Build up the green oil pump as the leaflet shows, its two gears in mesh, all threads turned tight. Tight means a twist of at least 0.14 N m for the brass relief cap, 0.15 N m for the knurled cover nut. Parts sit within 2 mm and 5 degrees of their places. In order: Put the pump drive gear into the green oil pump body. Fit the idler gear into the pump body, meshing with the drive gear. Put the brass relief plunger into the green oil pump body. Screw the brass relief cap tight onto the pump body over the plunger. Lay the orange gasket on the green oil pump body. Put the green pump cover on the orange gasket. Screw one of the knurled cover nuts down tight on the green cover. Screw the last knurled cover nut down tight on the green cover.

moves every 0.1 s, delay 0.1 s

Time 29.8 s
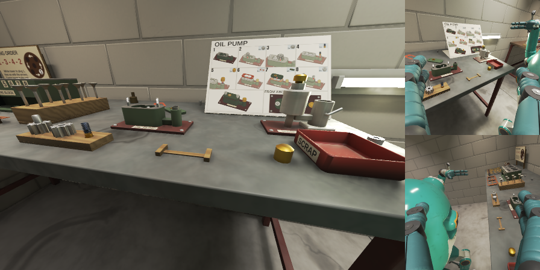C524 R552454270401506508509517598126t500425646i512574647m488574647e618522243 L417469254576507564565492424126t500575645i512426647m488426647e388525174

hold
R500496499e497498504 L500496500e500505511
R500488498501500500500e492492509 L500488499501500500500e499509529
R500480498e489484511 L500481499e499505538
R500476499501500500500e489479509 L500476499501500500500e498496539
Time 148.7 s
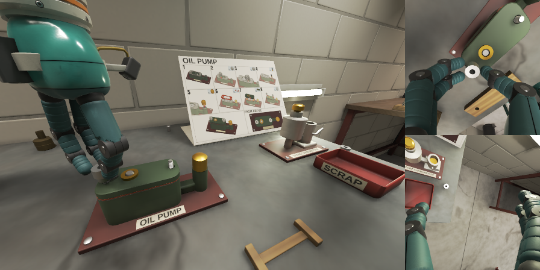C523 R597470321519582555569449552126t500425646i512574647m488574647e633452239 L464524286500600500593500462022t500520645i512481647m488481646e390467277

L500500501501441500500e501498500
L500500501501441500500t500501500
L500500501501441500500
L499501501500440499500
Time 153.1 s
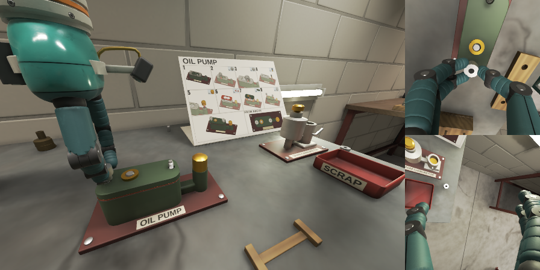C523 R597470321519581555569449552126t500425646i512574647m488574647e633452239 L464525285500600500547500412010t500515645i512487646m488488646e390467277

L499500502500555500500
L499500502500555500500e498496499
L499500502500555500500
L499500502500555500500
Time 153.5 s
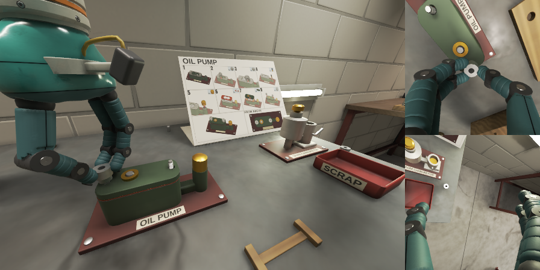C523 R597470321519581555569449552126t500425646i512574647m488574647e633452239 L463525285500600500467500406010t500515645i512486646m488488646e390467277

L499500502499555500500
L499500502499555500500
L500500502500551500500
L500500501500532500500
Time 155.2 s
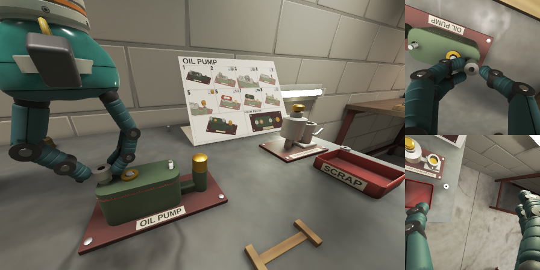C523 R597470321519582555569449552126t500425646i512574647m488574647e633452239 L463525286500600500429500429019t500519645i512482647m488484646e389467276

L501500499501441500500t500501500m500498500e500499500
L501500500501440500500
L501500500501441499500t500501501m500498501
L501500500500441499500
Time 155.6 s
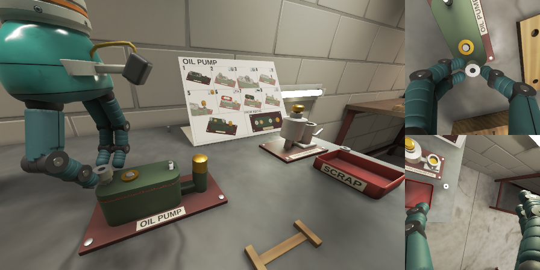C523 R597470321519581555569449552126t500425646i512574647m488574647e633452239 L463525285500600500512500401021t500520645i512481647m488482646e390467276

L501499500500441500500t500501500e501498501
L501500500500441500500
L501500501501441500500
L500500501501440500500
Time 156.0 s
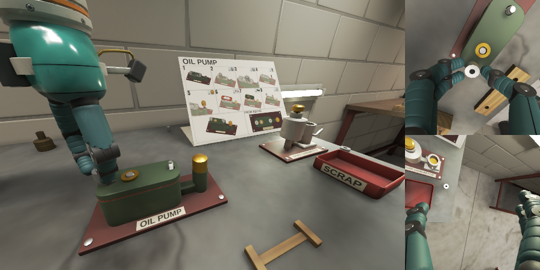C523 R597470321519582555569449552126t500425646i512574647m488574647e633453239 L464525285500600500585500447023t500521645i512481647m488480647e390468276

L500500501500441500500e500499501
L500500501500441500500
L500500501501441500500
L500500501501441500500
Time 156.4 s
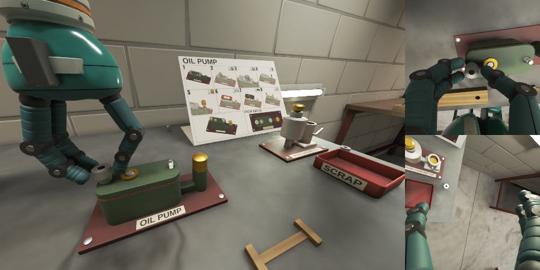C523 R597470321519582555569449552126t500425646i512574647m488574647e633452239 L464525286500600500594500533023t500521645i512481647m488480647e390468277

L499500501500441500500e499499499
L499500501500441500500
L499500500501440500500
L499501500501440500500
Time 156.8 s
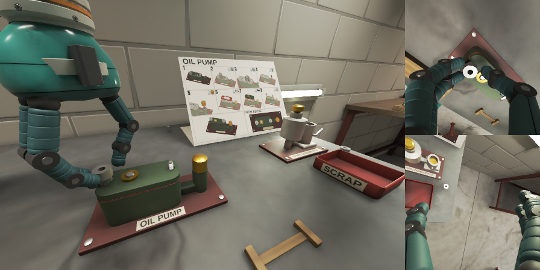C523 R597470321519581555569449552126t500425646i512574647m488574647e633452239 L464525286500600500534500594023t500521645i512481647m488480647e390468277

L499500500500441500500e499498500
L499500500500441500500
L499500500500441500500
L499499499501441500500
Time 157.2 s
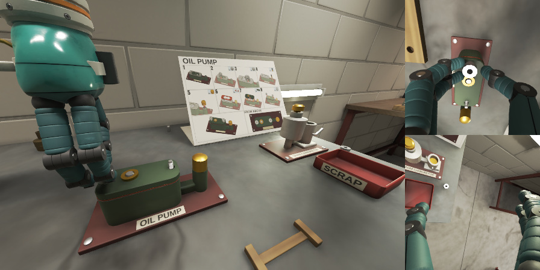C523 R597470321519582555569449552126t500425646i512574647m488574647e633452239 L463525286500600500448500585023t500521645i512481647m488480647e390468277

L499500499501440500500
L500500499501445500500e500499500
L500500499500466499500
L500500500500488499500
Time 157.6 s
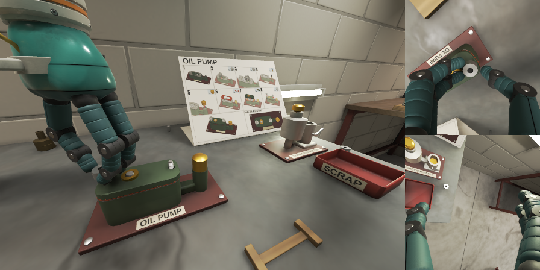C523 R597470321519581555569449552126t500425646i512574647m488574647e633452239 L463525286500600500402500520023t500521645i512481647m488480647e389468276

L500501500500498500500
hold
Lt500496501i500505500m500505500
Lt500496501i500506500m500506500
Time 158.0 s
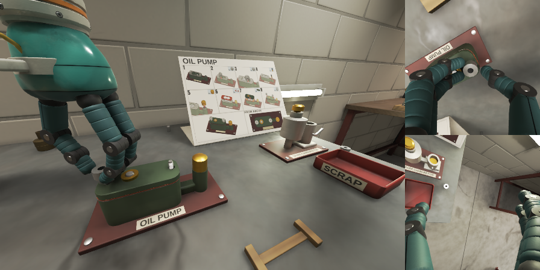C523 R597470321519582555569449552126t500425646i512574647m488574647e633452239 L463525286500600500401500515023t500521645i512481647m488481647e389468276

Lt500495500i500506500m500506500
L500500500500501500500t500494499i500501499m500506499
L499500500500503500500t500496499m500501499
L499500500500508500500t500494498i500507498m500505498
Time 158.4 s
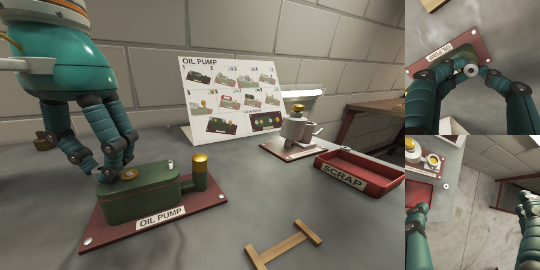C523 R597470321519582555569449552126t500425646i512574647m488574647e633452239 L463525286500600500401500516014t500516646i512483647m488486647e389468276

L500500500500516500500t500490496i500512497m500508497
L500500500499533500500t500490496i500513496m500510497
L500500501499550501500
L500500501500557501500t500489496i500512496m500509497
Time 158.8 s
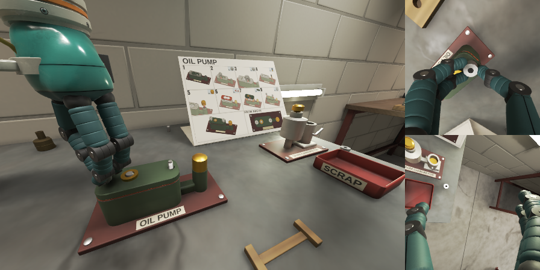C523 R597470321519582555569449552126t500425646i512574647m488574647e633452239 L463525286500600500414500552012t500515646i512484647m488487647e389469276

L500500501500559500500t500487494i500513495m500510496e500496500
L499500500500558500500t500486494i500515495m500511496
L499500500500559500500t500485493i500515494
L499500501500558501500
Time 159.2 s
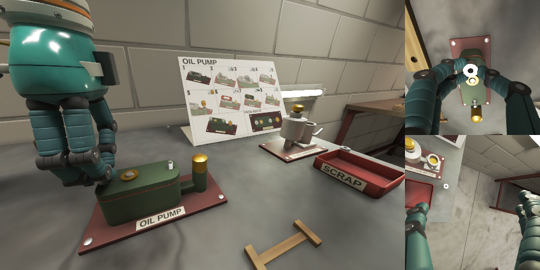C523 R597470321519581555569449552126t500425646i512574647m488574647e633452239 L464525286500600500486500599011t500514645i512485647m488487647e390468276

L499499501500559501500
L499499501500559500500
L498500501500558500500
L498500501500559500500e498496499
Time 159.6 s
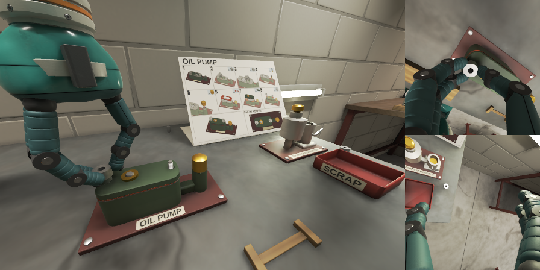C523 R597470321519582555569449552126t500425646i512574647m488574647e633452239 L464525286500600500568500574011t500514645i512485647m488487647e390469277

L498499501500558501500
L498499502500558501500
L499500502500559500500
L499499502500559500500
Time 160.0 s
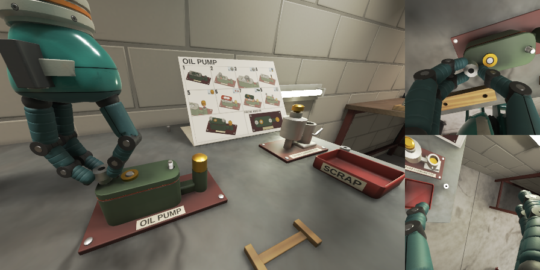C523 R597470321519582555569449552126t500425646i512574647m488574647e633452239 L464525285500600499600500494011t500515645i512485647m488488647e390468277

L499499502500559500500
L499500502500558500500e498496499
L499499502500558499500
L499499502500559499500
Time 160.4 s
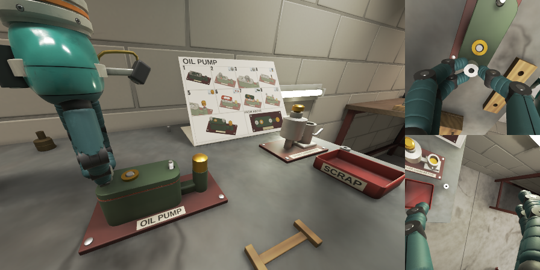C523 R597470321519581555569449552126t500425646i512574647m488574647e633452239 L464526285500600499559500419011t500515645i512485647m488489646e390468277

L500500502500559500500
L500499502500559500500
L500499502500559500500
L500500502500559499500e499497499
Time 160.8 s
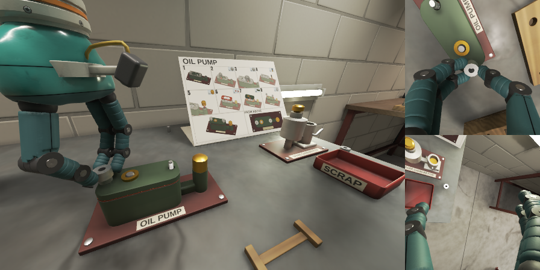C523 R597470321519582555569449552126t500425646i512574647m488574647e633452239 L463526285500600500474499403011t500515645i512485647m488489646e390468276

L500500501500559500500
L500499501500559500500
L500499501499555500500t500487494i500512495m500506497
L500500500499534500500t500485494i500514495m500507497
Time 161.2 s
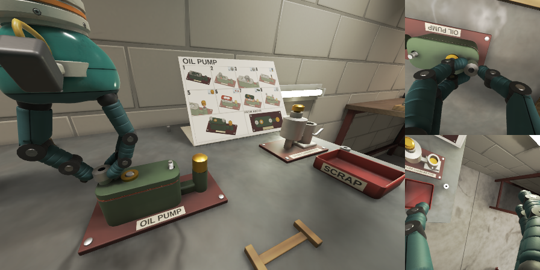C523 R597470321519582555569449552126t500425646i512574647m488574647e633452239 L463526286500600500409500458011t500515645i512485647m488489646e389467276

L500500500500512500500t500487494i500513495m500506497
Lt500489496i500511496m500505498
hold
Lt500492497i500509497m500504499
Lt500497499i500503499m500501499
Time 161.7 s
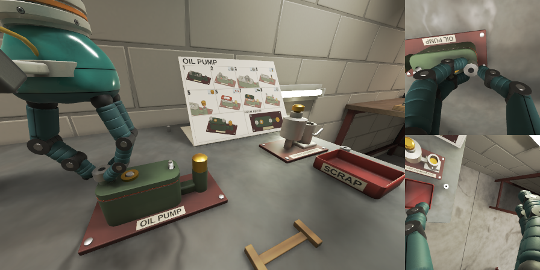C523 R597470321519582555569449552126t500425646i512574647m488574647e633452239 L463526286500600500403500477011t500515645i512485647m488489646e389467276

L500499500500499500500t500501500i500499500m500499500
L500500500500495500500t500502500i500498500m500498500
L500500499500487500500t500503500i500497500m500497500
L500500499500468500500t500504500i500496500m500496500
L500500499500451500500e501498501
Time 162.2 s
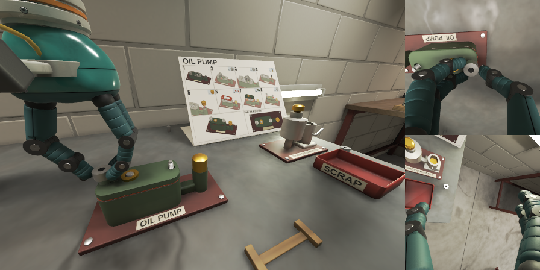C523 R597470321519582555569449552126t500425646i512574647m488574647e633452239 L463526286500600500405500468016t500518646i512482647m488486647e389467276

L501500499501443500500t500501500i500498500m500496500
L501500500501441500500i500500499
L501499500500441500500
L501500500500441500500e501499500
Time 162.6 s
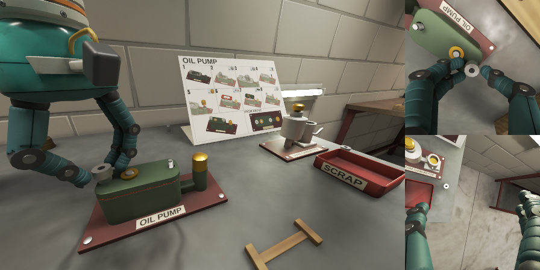C523 R597469321519582555569449552126t500425646i512574647m488574647e633452239 L463525285500600500458500409023t500520646i512480647m488482647e389467276

L501500500500441500500m500499500
L501500500501441500500
L501501500501441500500
L501500501501441500500e500499501
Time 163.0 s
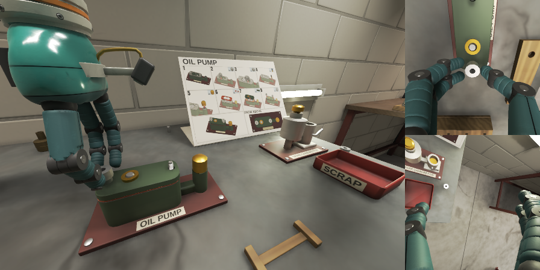C523 R597470321519582555569449552126t500425646i512574647m488574647e633453239 L464526285500600500544500410023t500520646i512480646m488481647e390468276

L500500501500440499500
L500500501500440499500t500501500
L500500501500441500500
L500500501501441500500e501498501
